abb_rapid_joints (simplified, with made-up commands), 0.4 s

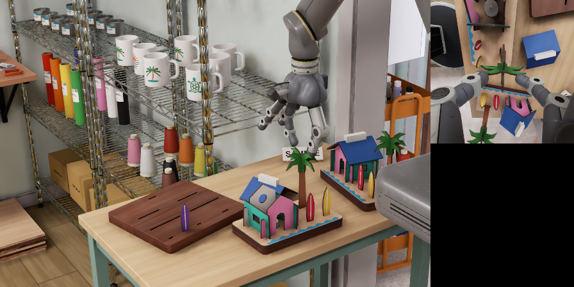R joints -54 18 -44 124 5 50 -19, 477 104 195, 2 0 -100, 100 6 2, 44, tips 0 -35 176, 30 121 160, 0 32 178, -30 120 161. Torso joints 823. Camera -804 1005 837, 82 -43 -38, -48 -88 -4
MoveAbsJ [-53.6,18.3,-44.1,124.0,5.4,50.0,-19.0], v10, fine, tool0;
g_MoveTo 43.8;
Set_thumb [0.0,-34.8,175.8];
Set_index [30.3,121.4,159.9];
Set_middle [0.0,32.2,177.9];
Set_ring [-30.3,120.0,161.2];
Set_torso [823.3];

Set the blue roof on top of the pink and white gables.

MoveAbsJ [-52.4,17.4,-42.6,122.1,2.4,51.9,-25.2], v50, fine, tool0;
g_MoveTo 48.5;
Set_thumb [0.0,-37.4,176.2];
Set_index [30.3,124.3,157.2];
Set_middle [0.0,34.5,178.2];
Set_ring [-30.3,125.0,157.2];
